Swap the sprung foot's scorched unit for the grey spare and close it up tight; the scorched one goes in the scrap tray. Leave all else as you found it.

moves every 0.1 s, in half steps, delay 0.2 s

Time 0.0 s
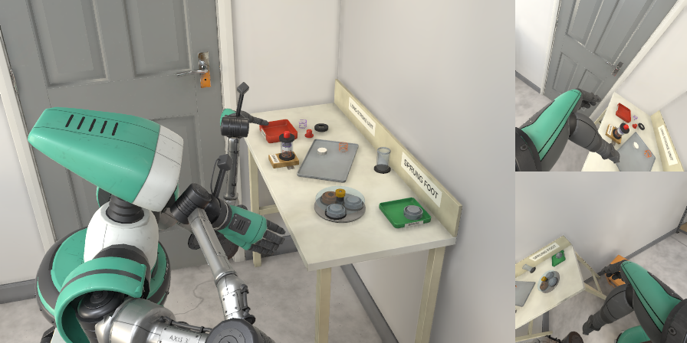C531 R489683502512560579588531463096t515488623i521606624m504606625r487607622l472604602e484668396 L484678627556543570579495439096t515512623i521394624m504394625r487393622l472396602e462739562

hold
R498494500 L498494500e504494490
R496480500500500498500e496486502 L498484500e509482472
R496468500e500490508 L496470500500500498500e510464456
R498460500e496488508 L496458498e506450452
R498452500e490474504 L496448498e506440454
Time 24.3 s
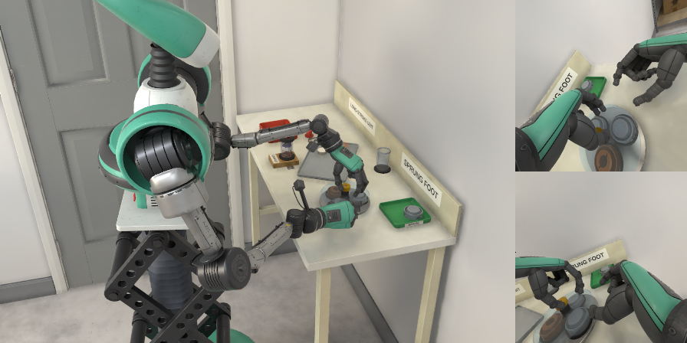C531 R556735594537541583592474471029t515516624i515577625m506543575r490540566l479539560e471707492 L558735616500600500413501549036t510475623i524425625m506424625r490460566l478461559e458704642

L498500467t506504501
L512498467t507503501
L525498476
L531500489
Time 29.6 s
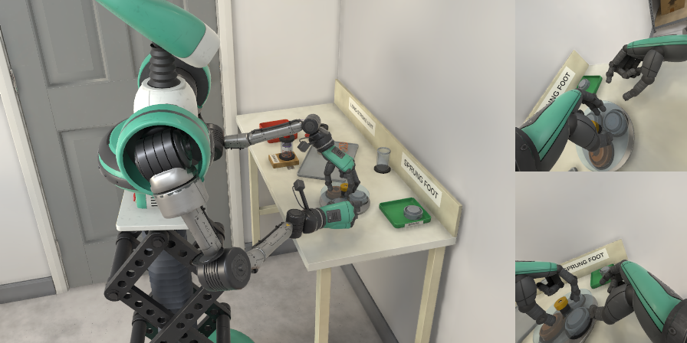C531 R556735594537541583592474471029t515516624i515577625m506543575r490540566l479539560e471707492 L553735616500600500413500549042t515482624i524425625m506424625r490460566l478461559e452705643

L517504525500502500500
L515504522500506500500
L511500517501524498500
L507500512501548498500
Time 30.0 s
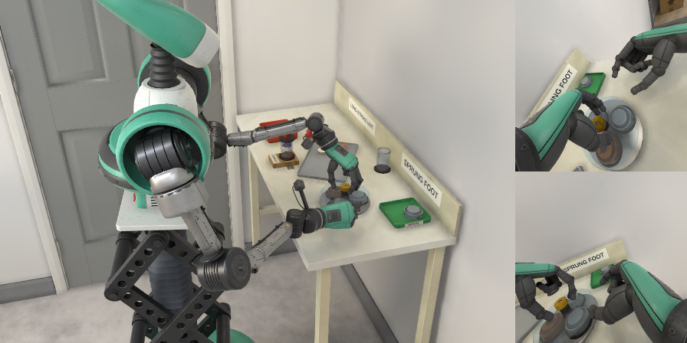C531 R556735594537541583592474471029t515516624i515577625m506543575r490540566l479539560e471707492 L556735621500600500414500551042t515482624i524425625m506424625r490460566l478461559e455704644

L504500505500578500500
L504500501500598500500
L504498498498608499500
L501498498498610499500
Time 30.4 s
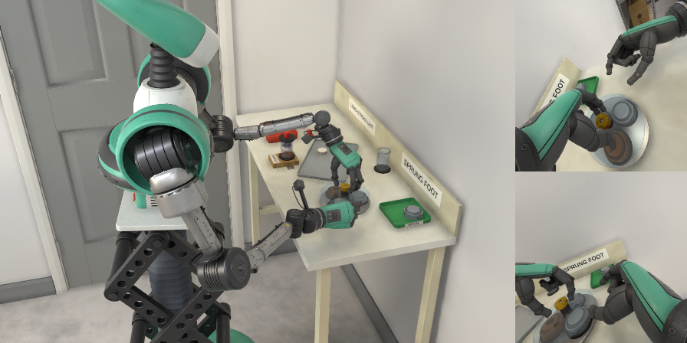C531 R556735594537541583592474471029t515516624i515577625m506543575r490540566l479539560e471707492 L557736624500600501434499576042t515482624i524425625m506424625r490460566l478461559e462699648

L499498497498610499500
L499498497498606499500
L500498500498584499500
L501498503501556498500
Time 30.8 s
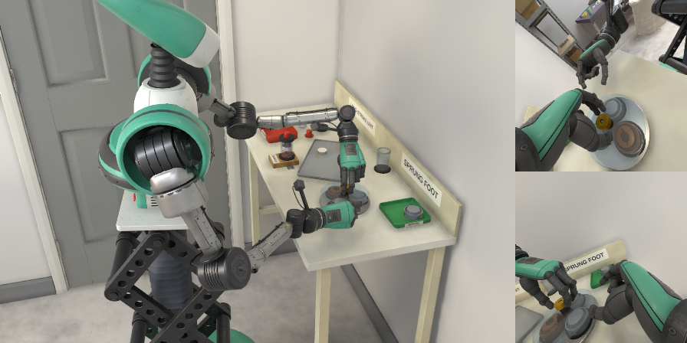C531 R556735594538541583592474471029t515516624i515577625m506543575r490540566l479539560e471707492 L558736624500600500506500600042t515482624i524425625m506424625r490460566l478461559e481688647

L501498503501528498500
L499498502500510500500
hold
hold
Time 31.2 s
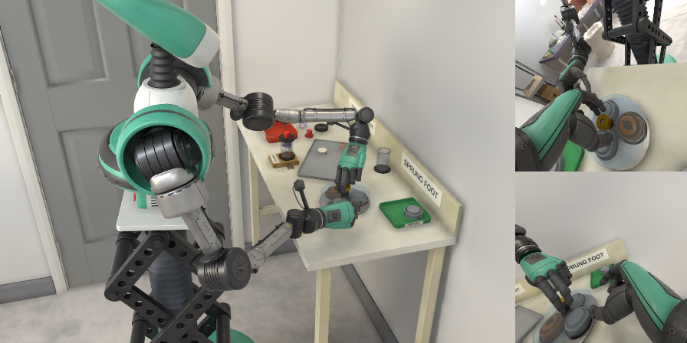C531 R556735594537541583592474471029t515516624i515577625m506543575r490540566l479539560e471707492 L558736624500600500548500588042t515482624i524425625m506424625r490460566l478461559e492679641

Rt500502500i500497500 L501500498t500497500i500503500m500503500
Rt500504500i500495500 Lt500495500i500505500m500508500
Rt500504500 Lm500505500
Rm500500499 L500498500500498500500t500495500i500505500m500505500
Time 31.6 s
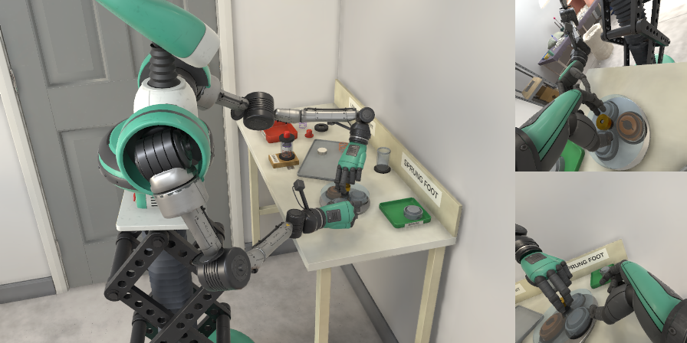C531 R556735594537541583592474471028t515517624i515576625m506543575r490540566l479539560e471707492 L558736624500600500549500587040t515481624i524427625m506426625r490460566l478461559e492679641

Rt501511498i501489498m500500498r500500498l500501498 Lt500496500i500505500m500504500
Rt500501500i500498500m501500500r500500499l500501500 L500500500500498500500t500496500
Rt501510499i501490498m500500499r500500498l500500499 L498500496t500499500i499500500m500501500
Rt499496501i499505501m500500501r500500501l500500501 L496500492500502500500t501490498i499504499m500505498r500500499l500500499
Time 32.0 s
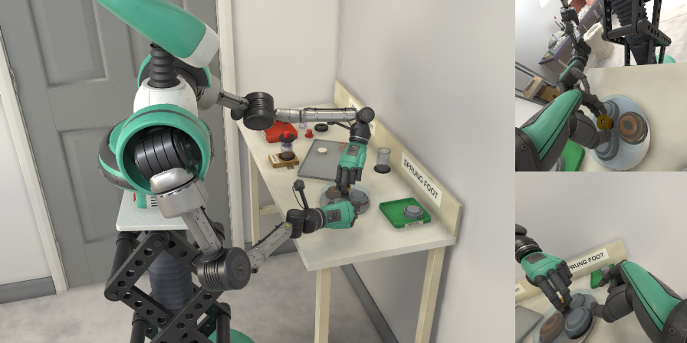C531 R556735594537541583592474471016t515524623i516568625m506543573r490540565l479539559e471707492 L558735624500600499548500588028t515475625i524432625m506432626r490460566l478461559e492679641

L492500487500504500500t502479493i498509497m500509496r500500497l501500497
Ri499507501l500500501 L488500482t502474491i499511496m500511495
R502502504 L487500477t502470490i499509497r500500497
R504506508t500499500 L485498476r500500497l501500498
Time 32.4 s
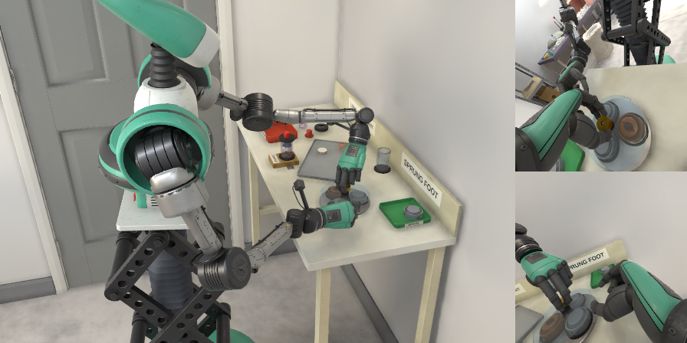C531 R556735594537541583592474471020t515522624i515571625m506543574r490540566l479539559e471707492 L557736622500600500549500587025t515475624i523436624m506436624r490460563l479461557e491681641

R505510511 L486498474l500500498
R504514508 L487498477t503472490r500500497l500500498
R502514504 L489498481t502474491r500500497l500500498
R502514501 L491498485t502476492i499507498m499508497l500499498
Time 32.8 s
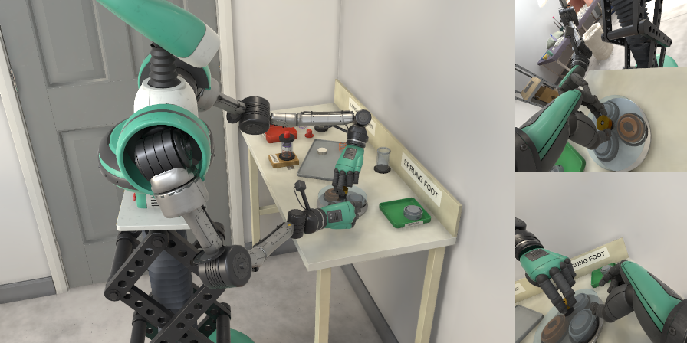C531 R557738596537541583592474471021t515522624i515572625m506543574r490540566l479539560e471707495 L555736618500600500549500587024t515475624i523436624m507435624r490460560l479461555e488684642

R500510500 L493498488t502478493i499506498r500499498l500499498
R498506499 Lt502479494m499507498l500499498
Li499505499r499499498
R498504499 Lt502476493i499506499r499499499l500499499
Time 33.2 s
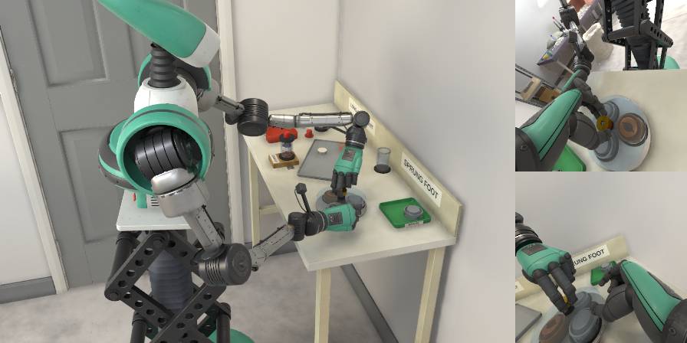C531 R558740596537541583592474471021t516522624i515572625m506543574r490540566l479539560e471707497 L554736617500600500549500587024t515475624i523437624m506436624r490459558l479460553e487684642

hold
Rt497498501 Lt502477493i499505498r500498499l500499499
Lt502479494m500505498
Rt496497501 Li500504499
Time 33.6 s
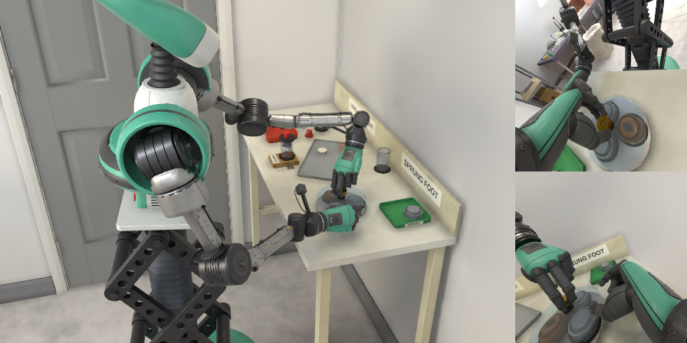C531 R557740596537541583592474471020t517523624i515572625m506543574r490540566l479539560e471707497 L554736617500600500549500587025t515476624i523437625m506436624r490458557l478459551e487684642

Rt496497500
Lt503477493m500506497
Rt496497500 Lt502478494m500506498
Rt495497500 Lt502479494
Rt495496500 Li499505498
hold
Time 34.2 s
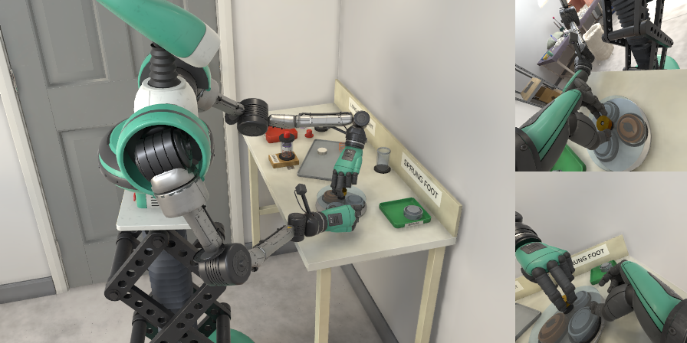C531 R557740596537541583592474471021t516522625i515572625m506543574r490540566l479539560e471707497 L554736617500600500549500587025t515475624i524437625m506435624r490457556l478458551e487684642

hold
Rt495497500 Lt503478493
Lt503476493i499506498m500507497
Lt503475492i499507498m500508497
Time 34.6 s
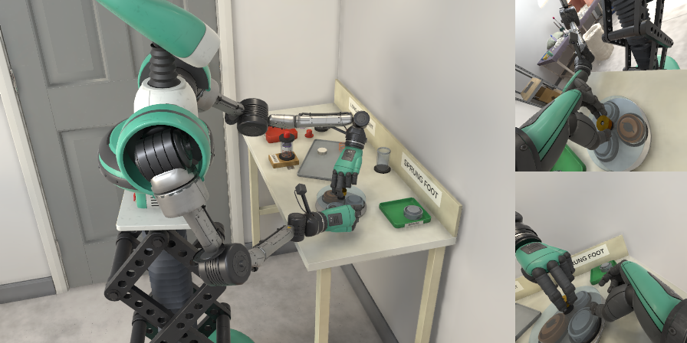C531 R557740596537541583592474471022t515521625i515572625m506543574r490540566l479539560e471707497 L554736617500600500549500587025t515475624i523437624m506435625r490457556l478458551e487684642

Lt503474492i499508498
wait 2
L499498497500488500500t503476492i499507498
L502500501500472500500t502477493i499506498m500507497
Rt496497499 L504500505500456500500t502479494i499505498
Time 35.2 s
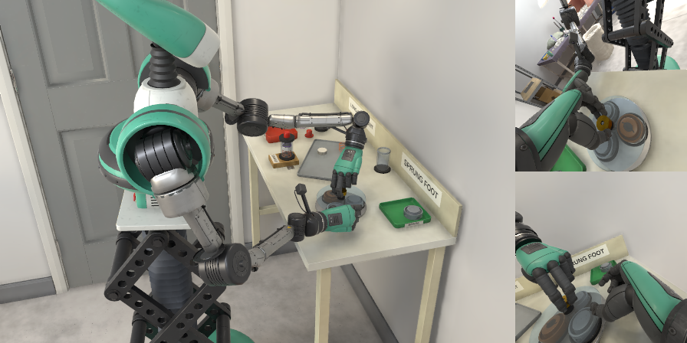C531 R557740596537541583592474471022t515521625i515572625m506543574r490540566l479539560e471707497 L554736617500600500548500588024t515475624i524437624m506435624r490457556l478458551e487684642

L504500508499444502500t502484496i499504499m499506498
L503500507499438502500t502488497m499506498
Rt497497500 L502500504500430500500t502486496i498507498m499508497
L502502501502410501500t502483495i498510497m500511496e420548512
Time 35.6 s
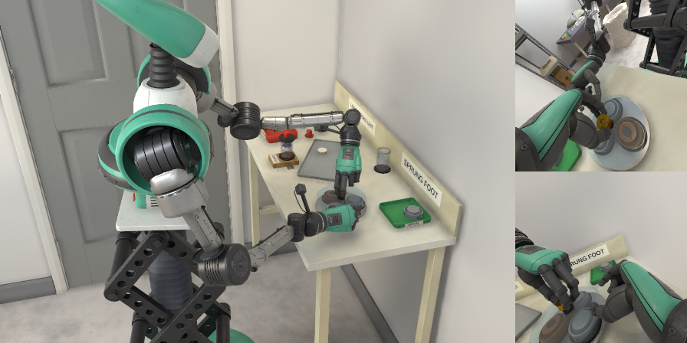C531 R557740596538540583592474471022t515521624i515572625m506543574r490540566l479539560e471707497 L554736618500600500517501598025t515473624i524434625m506433625r490457556l478458551e482689645

Rt497498501 L502502501502390501500t502477492i498513496m500513495
L502500501502382501500t502476492
L502502501502380501500t502474491i498514496m499514495e414548477
L503502499502378501500
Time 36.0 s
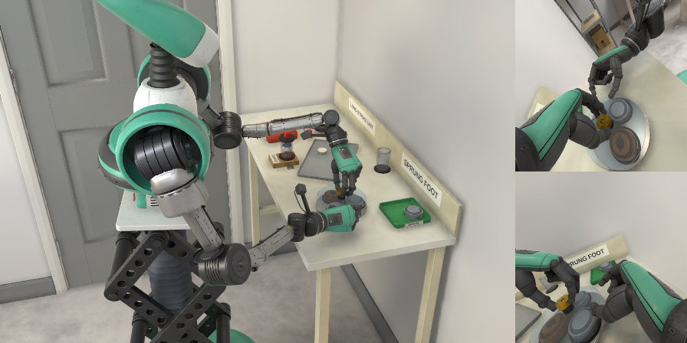C531 R557740596538540583592474471022t515521624i515572625m506543574r490540566l479539560e471707497 L554736617500600500453500588024t516473624i523434625m507433625r490457556l478458551e466698647

L501502498502378501500e447544431
L500504500502382501500
L500504500501384503500t501476492i499511497m500511496e489526423
Rt496498500 L501504498502382504500t501478493i499510497m500510496e519508457
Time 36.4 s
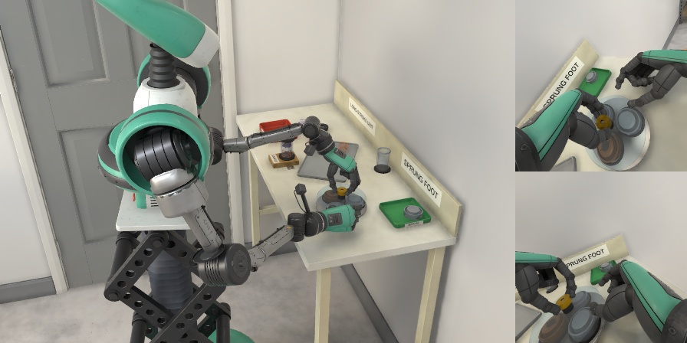C531 R557740596538540583592474471022t515521625i515572625m506543574r490540566l479539560e471707497 L555735617500600499401500512024t516473624i523435625m506434624r490457556l478458551e450709635

L501504498502380504500t501480494m500510497e545494482
L500504500502378504500t501481495i499508498m500509497e570482491
L502504501502378504500t502482495e586474478
L502504501502378504500t502483495i499507498
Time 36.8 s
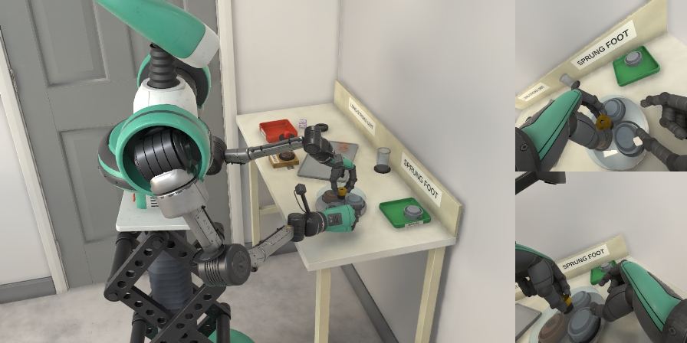C531 R557740596538540583592474471022t515521625i515572625m506543574r490540566l479539560e471707497 L555735617501600499419500442024t515473624i523435625m506434625r490457556l478458551e454709629

L500504500502382504500m499508498e580472419
L498504496501404506500t503483495i499505498m499507498
L499504494499434504500t503480494i499507498m499508497e545476439
L499504494501464503500t503477493i499509497m500511496
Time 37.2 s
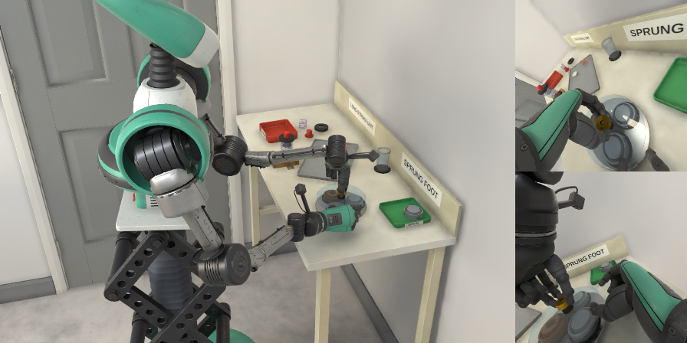C531 R557740596538540583592474471022t515521625i515572625m506543574r490540566l479539560e471707497 L555735618502600500489500401024t514474624i524436625m506434625r490457556l478458551e469705620

Lt504474491i498512496m500513495
L499504494t504474491
Lm499514495
hold
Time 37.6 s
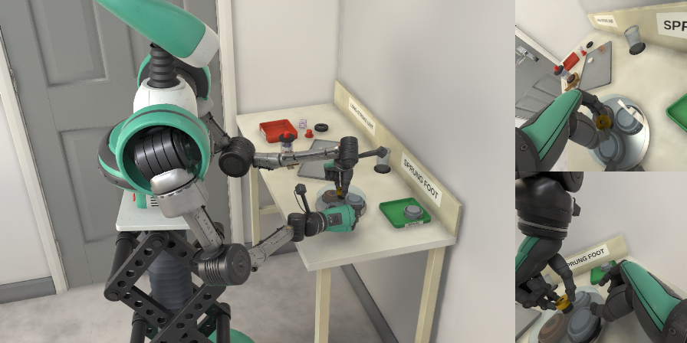C531 R557740596537541583592474471022t515521625i515572625m506543574r490540566l479539560e471707497 L555735618501600501512501401024t515473624i523435624m507433625r490457556l478458551e476701611

hold
Rt496499499
R501500498 Lt502484495i499508498m500509497
R499496497 Lt500496499i500502499m500502499
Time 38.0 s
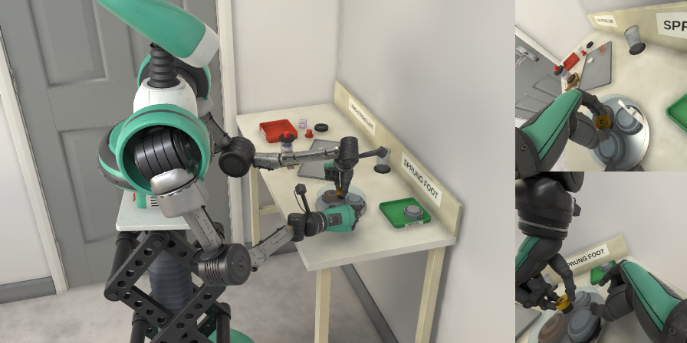C531 R557740596537541583592474471022t515521625i515572625m506543574r490540566l479539560e471707497 L555735618501600501512501401024t515473624i523435624m506433625r490457556l478458551e476701611

R497490493 L499504494496504502500t500501500i500499500m500499500
R497484491 L499502494t500501500i500499500m500499500
R498478489 L498502496499510502500t500502500i500499500m500499500
R498480492t502500501e507494483 L498500496499532502500t500503500i500498500m500498500e481512528
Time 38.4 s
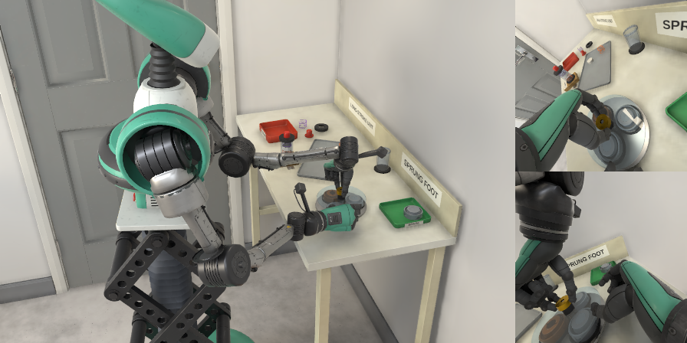C531 R557738595537541583592474471022t512521624i515572625m506543574r490540566l479539560e470707495 L555735618501600500511500401028t515474624i524433625m506431625r490457556l478458551e475702612

R499486494t503501501 L497500498499560502500t500507500i500493500m500494500r500501502l500501501
R498492499t503501501 L497498501497588501500i500492500m500493500r500503504l501503503
Rt502501500 L496498502498606499500m500495500r500501505l500501504
L496496502498614499500i500498500m500499500r500501503l501501503e433510602
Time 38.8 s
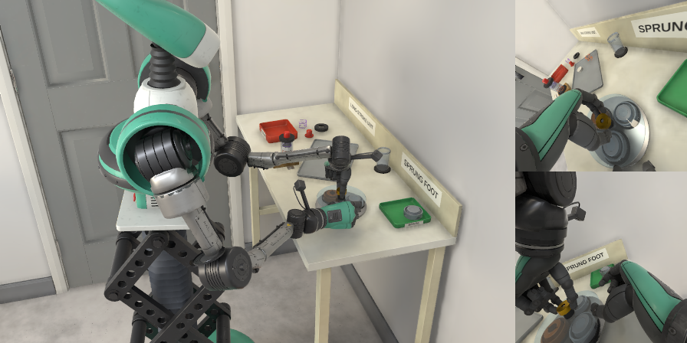C531 R557735594537541583592474471022t514521624i515572625m506543574r490540566l479539560e471706493 L555735617500600500482500402036t515479624i524428625m507427625r490458557l478459551e471704617

L499498502498616499500r500499504l501500506
L501498503498616499500
L500498500499616497500r500499503
L499496502497614498500r500500502
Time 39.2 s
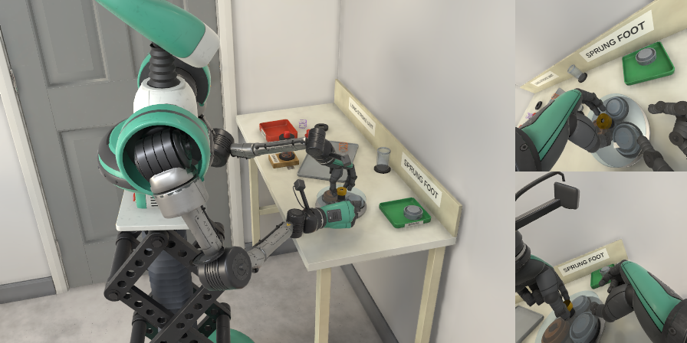C531 R556735594537541583592474471021t515522624i515572625m506543574r490540566l479539560e471706493 L554735617499600500417500445042t515481624i524424625m507425625r490459562l479461557e459706635

L499496502497614498500
L502494504497614498500r500501501
L504496505497614498500
L504496505497614498500r500501501
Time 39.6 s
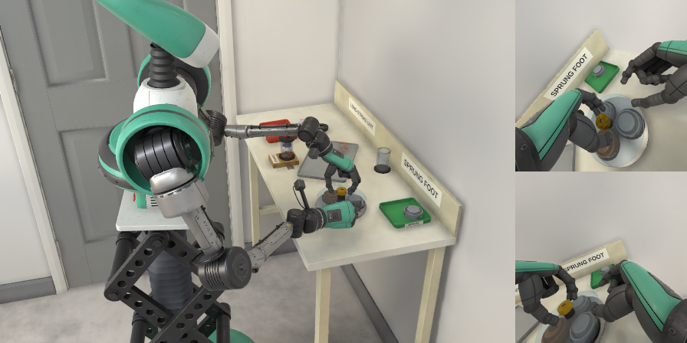C531 R556735594537541583592474471021t515522624i515572625m506543574r490540566l479539560e471706493 L553735617499600501406499533042t515482624i524424625m507425625r490458565l479461559e454696658

L502496504497614498500
L502496501497616501500r500501501
L503496499497616501500
L503496499497616501500
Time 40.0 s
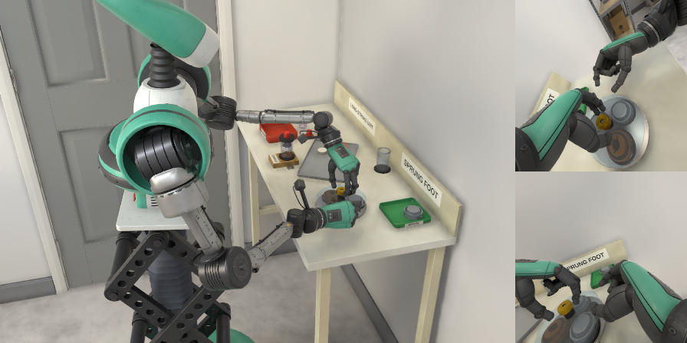C531 R556735594537541583592474471021t515522624i515572625m506543574r490540566l479539560e471706493 L553735618500600501450499587042t515482624i524424625m507425625r490459566l479461559e462689662

L501498498498616499500
L501498498498618499500
L500496500500618500500
L500496500500616500500
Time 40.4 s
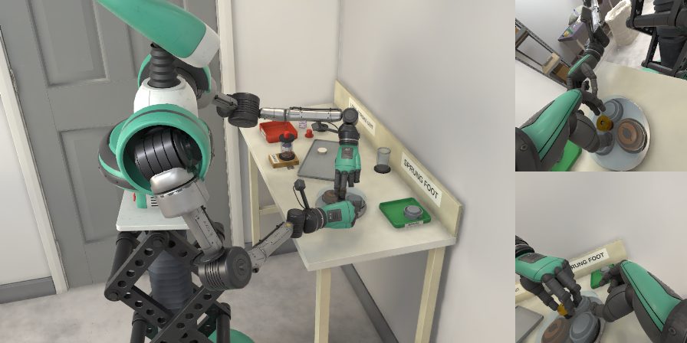C531 R556735594538541583592474471021t515522624i515572625m506543574r490540566l479539560e471706493 L554735618501600500530500595042t515482624i524424625m507425625r490460566l479461559e481683653

L500496500502608501500
L502496501502584501500
L503496502503554499500
L503498502503526499500
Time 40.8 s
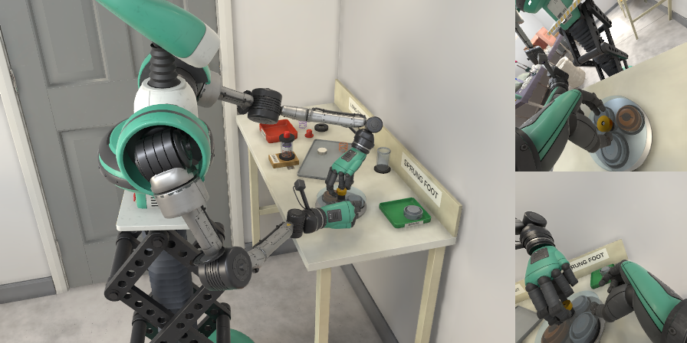C531 R556735594538541583592474471021t515522624i515572625m506543574r490540566l479539560e471706493 L554735618500600499589500546042t515482624i524424625m507425625r490460566l479461559e497674638

hold
L500498500
L500498500500500500500
hold
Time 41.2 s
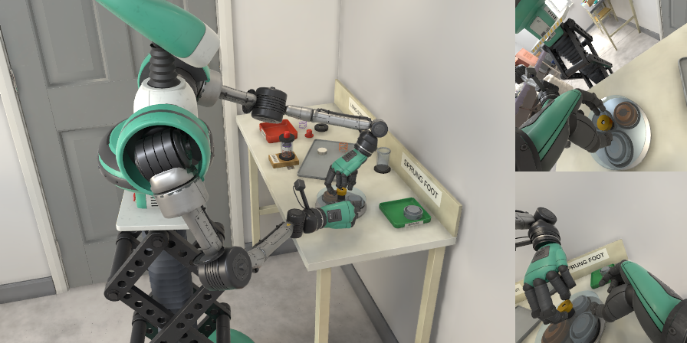C531 R556735594537541583592474471021t515522624i515572625m506543574r490540566l479539560e471706493 L554735618500600500595500531042t515482624i524424625m507425625r490460566l479461559e500671633

hold
L500500500t500497500i500503500m500503500
L500502500500498500500t500491500i500508500m500504500
Li500509500m500504500
L500502500500498500500t500497500i500504500m500504500
L502500501500498500500t500503500i500503500m500504500
